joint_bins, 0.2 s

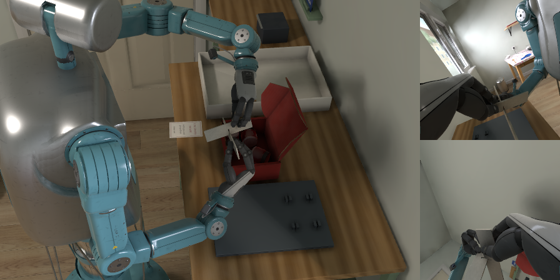R joints -5 -1 -5 89 151 -56 -35, 405 -99 1068, 8 75 66, 95 -26 17, 0, tips 15 39 124, 20 53 125, 5 52 125. L joints 82 18 -79 74 128 -66 -47, 430 -51 1103, -33 -24 -91, 10 95 -29, 0, tips 16 -40 124, 22 -52 126, 5 -54 125. Torso joints 390. Base. Camera -10 -899 2049, 27 63 -73, 92 -38 1

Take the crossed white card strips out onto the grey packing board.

128 128 128 128 128 128 128 0 128 128 128 128 128 128 128 128 128 126 127 128 127 127 129 126 0 128 128 128 128 128 128 128 128 128 128 128 128 128
